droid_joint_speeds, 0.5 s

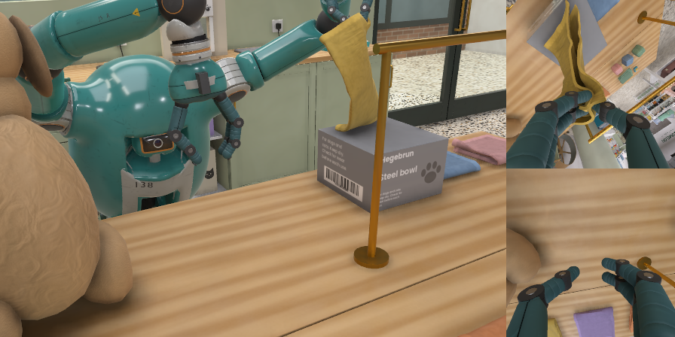R joints 145 40 -88 55 115 -97 -36, 603 -32 200, 9 9 -99, 9 99 10, 31, tips 0 -25 145, 12 24 146, -12 24 146. L joints 159 97 -71 99 -82 108 82, 466 366 373, 62 4 -78, 53 71 46, 0, tips 0 8 143, 12 -6 144, -12 -9 145. Torso joints 362. Camera 1281 -290 463, -83 41 -38, 45 89 -3

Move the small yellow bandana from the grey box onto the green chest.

[0.00, 0.00, 0.00, 0.00, 0.00, 0.00, 0.00, 0.75, 0.000, 0.000, 0.000, 0.000, 0.000, 0.000, 0.000, 0.000, 0.000, -0.01, -0.20, 0.09, 0.26, -0.01, -0.14, 1.20, 1.00, 0.000, 0.000, 0.000, 0.000, 0.000, 0.000, 0.000, 0.000, 0.000, 0.000]
